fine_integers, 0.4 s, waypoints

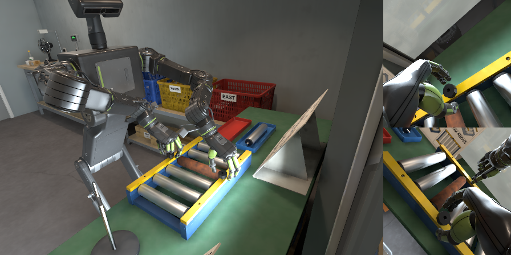R 365 -3 97, -1 1 -100, 94 34 -1, 47, tips 15 16 124, 23 77 126, 7 77 126, -10 40 66, -21 39 60. L 605 0 97, 1 0 -100, -100 1 -1, 48, tips 14 -14 124, 24 -77 125, 6 -77 126, -10 -40 66, -22 -39 59. Base. Camera 916 -529 562, -57 70 -43, 79 61 -6
36524,-322,9682,-17995,-25599,-15,4650,1518,1585,12436,2338,7722,12557,663,7748,12555,-973,4006,6608,-2114,3887,5964,60545,-25,9729,-22090,22203,-110,4795,1420,-1436,12422,2354,-7722,12534,646,-7740,12551,-975,-3981,6576,-2170,-3940,5939,0,0,0

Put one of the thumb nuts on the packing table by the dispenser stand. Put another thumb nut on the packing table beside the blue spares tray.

36432,-277,9655,-18033,-25558,5,3953,1518,2085,12436,2338,7222,12557,663,7148,12555,-977,3941,6557,-2091,3879,5968,60556,123,9744,-22107,22207,-69,4005,1472,-2062,12422,2354,-7222,12534,646,-7241,12551,-984,-3982,6401,-2156,-3940,5950,-4,23,3
